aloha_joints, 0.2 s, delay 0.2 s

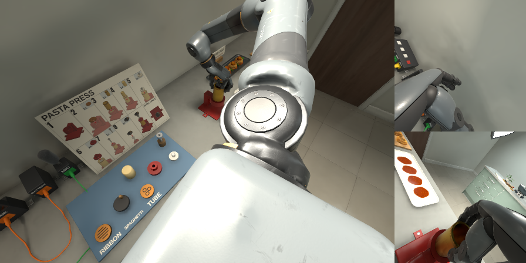R joints 78 96 -117 71 -82 86 -36, 347 -631 162, 0 0 -100, -94 -35 0, 47, tips 16 13 124, 26 77 124, 6 77 125, -13 42 57. L joints -18 51 38 127 -87 47 -94, 475 281 495, 50 -87 4, -82 -45 36, 96, tips 17 13 122, 29 -106 123, 6 -107 125, -18 -107 121. Torso joints 755. Base. Head -56 55. Camera 91 -59 678, 32 -47 -82, -83 -56 0
[-0.315, 0.888, 0.661, 2.224, -1.527, 0.820, -1.632, 1.00, 0.017, 0.013, 0.122, 0.029, -0.106, 0.123, 0.006, -0.107, 0.125, -0.018, -0.107, 0.121, 1.356, 1.680, -2.044, 1.234, -1.437, 1.509, -0.629, 0.49, 0.016, 0.013, 0.124, 0.026, 0.077, 0.124, 0.006, 0.077, 0.125, -0.013, 0.042, 0.057, 0.755, 0.000, 0.000, 0.000, -0.978, 0.964]

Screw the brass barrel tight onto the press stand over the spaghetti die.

[-0.315, 0.886, 0.661, 2.224, -1.525, 0.821, -1.634, 1.00, 0.017, 0.013, 0.122, 0.029, -0.106, 0.124, 0.006, -0.107, 0.125, -0.018, -0.107, 0.121, 1.135, 1.545, -1.989, 0.832, -0.886, 1.694, -0.217, 0.34, 0.019, 0.029, 0.121, 0.025, 0.070, 0.124, 0.006, 0.070, 0.123, -0.013, 0.043, 0.056, 0.755, 0.000, 0.000, 0.000, -0.976, 0.963]
